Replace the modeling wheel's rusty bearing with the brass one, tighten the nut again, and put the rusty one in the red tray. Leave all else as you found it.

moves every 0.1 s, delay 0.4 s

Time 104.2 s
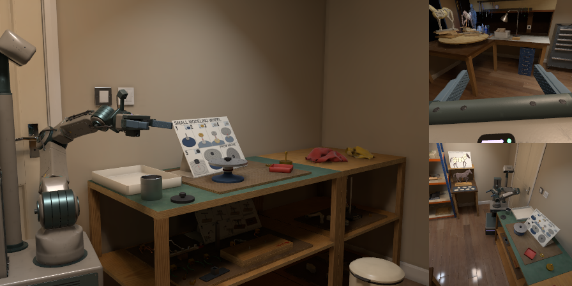C507 R458528553586507450450493414110e341550635

hold
B500500498
B500500492
B500500483
B500500474
R500500499 B500500466
B500500458
B500500451
B500500444
B500500438
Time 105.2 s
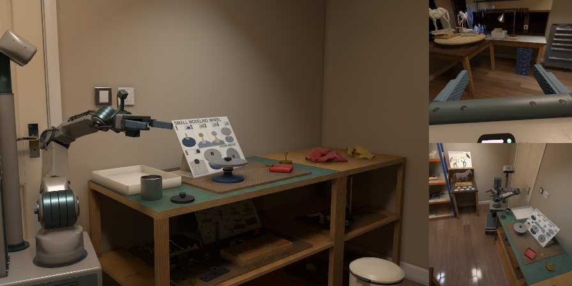C507 R458528550585507447448493415110e345550636

B500500432
R500500499 B500500426
B500500422
B500500417
B500500415
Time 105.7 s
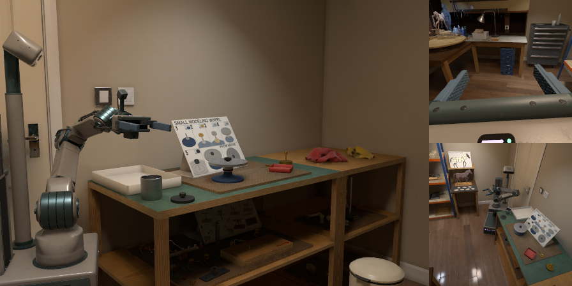C507 R457528534575507434434493425110e360550638

B500500412
B500500411
B500500409
B500500409
B500500410
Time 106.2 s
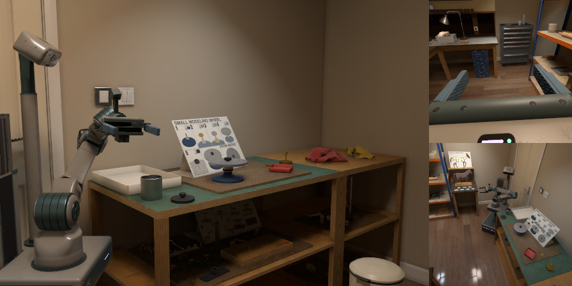C507 R448528507552507415415493448110e383549635

B500500413
B500500416
B500500419
B500500423
B500500428
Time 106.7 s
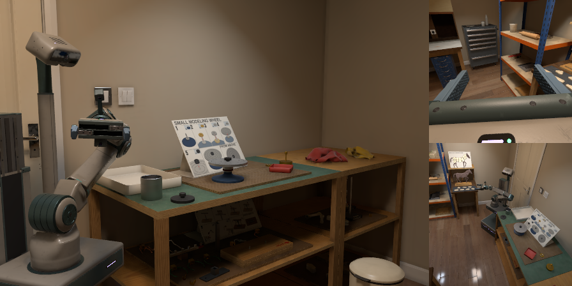C507 R430528482523507403403493477110e408549624

B500500434
B500500440
B500500447
B500500454
R501500500 B500500462
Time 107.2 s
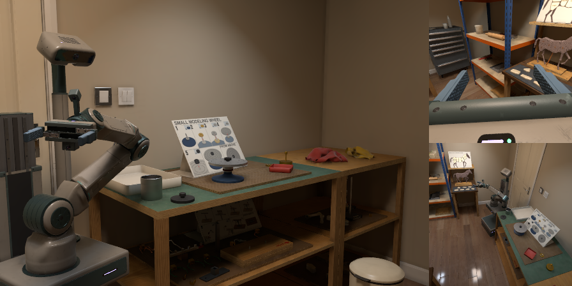C507 R408528466495507400400493504110e427549608

B500500470
B500500478
B500500486
R500500500
B503500502
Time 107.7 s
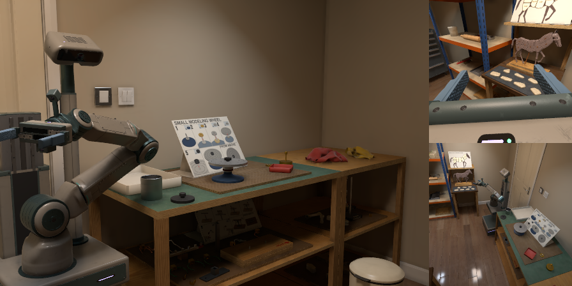C507 R392528459477507403403493522110e436549595

B507500508
B512500514
B517500519
B523501524
B528501528
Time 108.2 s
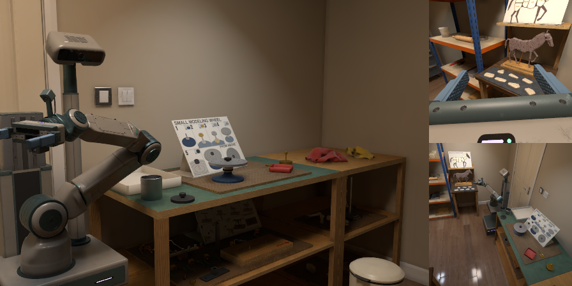C507 R388528458473507404404493527110e438550592

R501500500 B532501532
B536501535
B541502541
B545502545
B550502549
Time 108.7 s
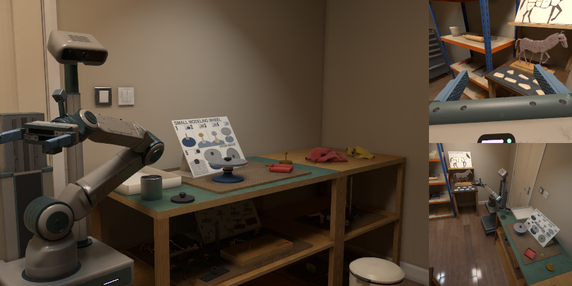C507 R401528453480507402402493520110e442550590

B553502551
B557503557
B560503561
B564504564
B567504565
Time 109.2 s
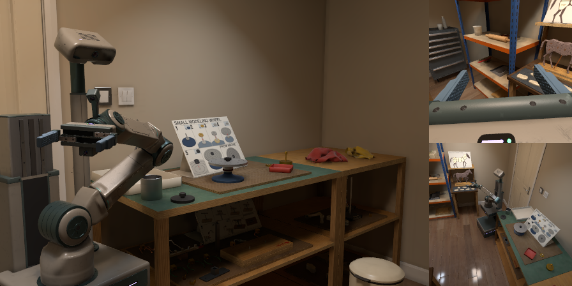C507 R430528445494507400400493506110e451550586

B570505569
B572505570
B574505573
B575505573
B577506576
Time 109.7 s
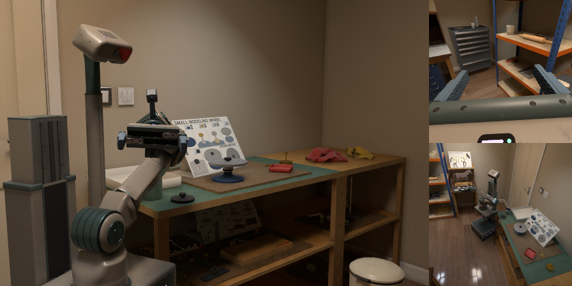C507 R474528440516507402402493484110e464550583

B578506577
R501500501 B580506577
B580506577
B580506579
B580506579
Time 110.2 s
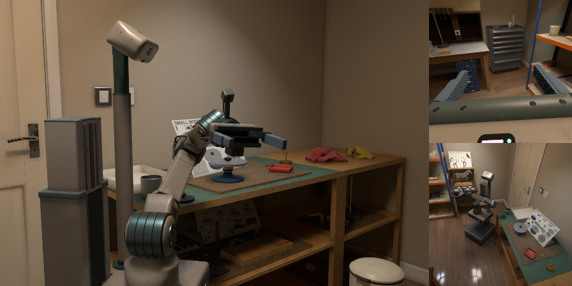C507 R522528446538507408408493462110e480550583

B580506578
B579506578
B578506577
B576506575
B575506573
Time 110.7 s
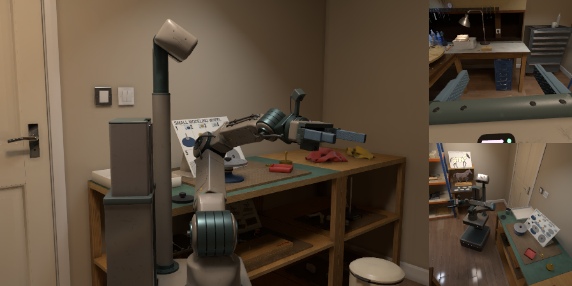C507 R580528472564507424424493435110e497550588

B573506571
B571505568
B568505565
B565505562
B562504561
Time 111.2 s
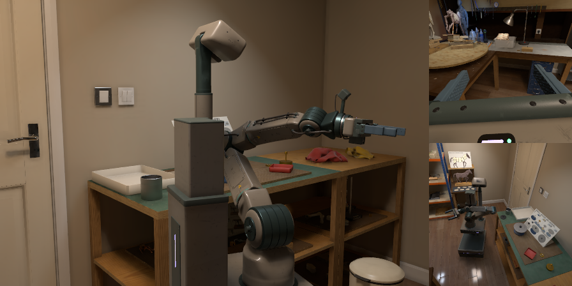C507 R623528508583507444445493417110e512550597

R500500499 B559504555
R500500499 B556504552
B552503549
B547503543
B543502538
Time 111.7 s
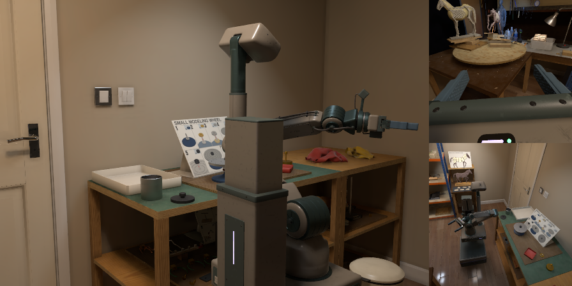C507 R652528548594507466466493406110e522550608

B539502534
B535501529
B530501525
R500500499 B525501520
B520501516
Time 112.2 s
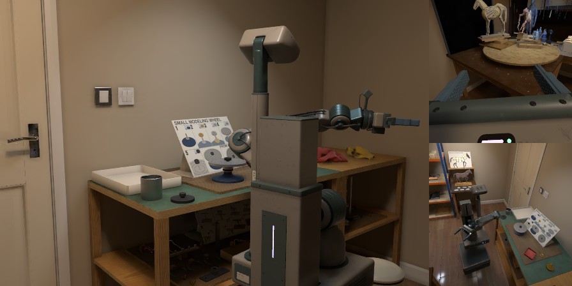C507 R666528582598507483484493402110e527550618

B515501511
B510500507
B505500504
B501500507
B500500518
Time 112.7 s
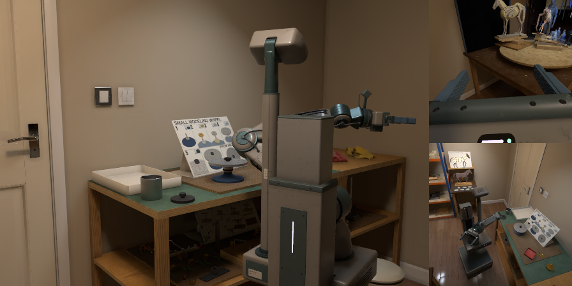C507 R672528602599507493494493400110e530550624

B500500536
B500500553
B500500564
B500500572
R500500501 B500500576
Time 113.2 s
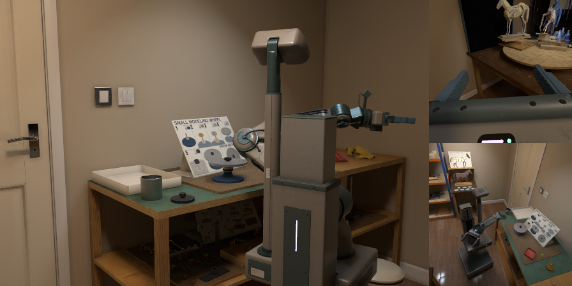C507 R672528606600507495496493400110e530550625

B499500577
B499500573
B499500566
B500501555
B500501541
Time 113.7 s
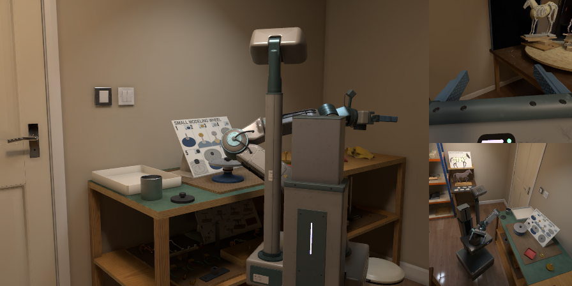C507 R662528622599507515515493401110e517550611

B500501524
R501500499
hold
hold
hold
